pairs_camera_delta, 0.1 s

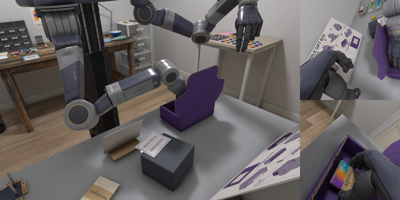R 151 42 800, 6 86 51, 81 -34 48, 65, tips 15 9 126, 21 88 126, 4 90 126, -12 93 122, -28 94 107. L 327 -196 696, 4 89 45, 24 -44 86, 50, tips 15 -14 125, 23 -79 126, 6 -79 125, -10 -40 66, -22 -39 60. Base. Camera 473, -5 -87 -50

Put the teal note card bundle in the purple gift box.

R: position x=-4 y=-31 z=-13 rotation rx=+0.0 ry=+0.0 rz=-0.1 grip=+14 thumb thumb_x=-1 thumb_y=-11 thumb_z=-2 index index_x=+0 index_y=+6 index_z=-1 middle middle_x=+0 middle_y=+3 middle_z=+0 ring ring_x=+0 ring_y=+0 ring_z=+0 little little_x=+0 little_y=+0 little_z=+0 | L: position x=+0 y=+0 z=+0 rotation rx=+0.1 ry=+0.0 rz=+0.0 grip=-1 thumb thumb_x=+0 thumb_y=+0 thumb_z=+0 index index_x=+0 index_y=+0 index_z=+0 middle middle_x=+0 middle_y=+0 middle_z=+1 ring ring_x=+0 ring_y=+0 ring_z=+0 little little_x=+0 little_y=+0 little_z=+0
